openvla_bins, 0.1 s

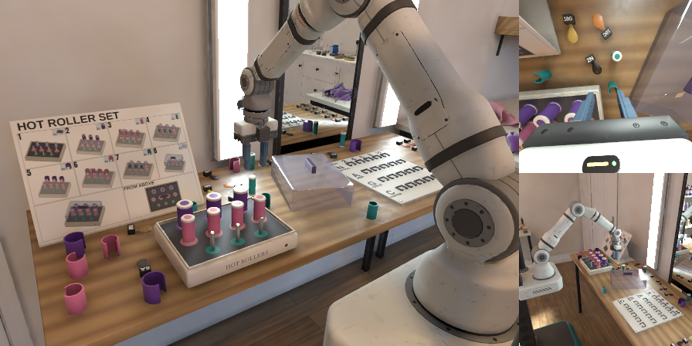R -12 -26 1018, -3 91 41, 84 -20 50, 41. Base. Camera 533, 3 -91 -41

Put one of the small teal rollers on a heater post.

126 128 142 128 128 128 95 128 128 128
